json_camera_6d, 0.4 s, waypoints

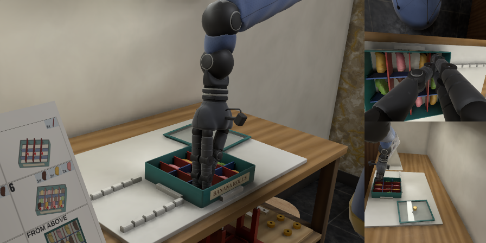R 65 127 1048, -5 99 10, -69 4 -72, 0, tips 0 24 175, 15 27 191, -15 27 192. Base. Camera 533, 5 -94 -34
{"arm": {"position": [0.065, 0.127, 1.048], "rotation": [0.721, 0.111, -0.684, -0.690, 0.038, -0.722], "gripper": 0.000, "thumb": [0.000, 0.024, 0.175], "index": [0.015, 0.027, 0.191], "middle": [-0.015, 0.027, 0.192]}, "base": [0.000, 0.000, 0.000]}

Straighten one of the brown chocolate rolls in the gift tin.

{"arm": {"position": [0.065, 0.114, 1.041], "rotation": [0.723, 0.152, -0.674, -0.686, 0.042, -0.727], "gripper": 0.000, "thumb": [0.000, 0.044, 0.162], "index": [0.015, 0.012, 0.189], "middle": [-0.015, -0.003, 0.183]}, "base": [0.000, 0.000, 0.000]}
